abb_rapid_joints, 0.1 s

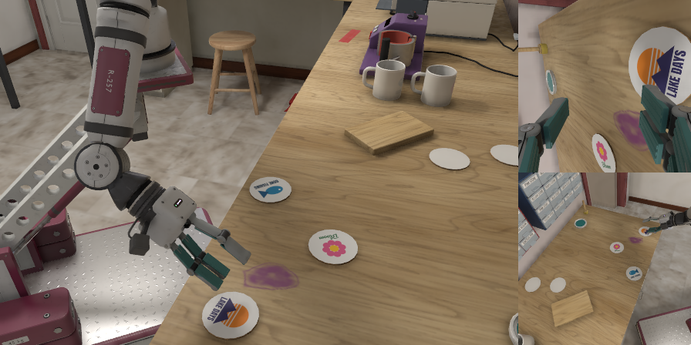R joints 92 65 -19 87 -76 -59 -49, 241 -694 87, 61 -54 -57, -42 39 -82, 68. Torso joints 468. Camera 117 -1203 630, 27 77 -58, 94 -34 -2
MoveAbsJ [91.5,64.9,-19.0,86.6,-76.2,-59.4,-49.0], vmax, fine, tool0;
g_MoveTo 68.1;
Set_torso [467.6];

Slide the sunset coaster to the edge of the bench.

MoveAbsJ [94.8,69.9,-19.4,76.9,-79.7,-62.8,-45.8], vmax, fine, tool0;
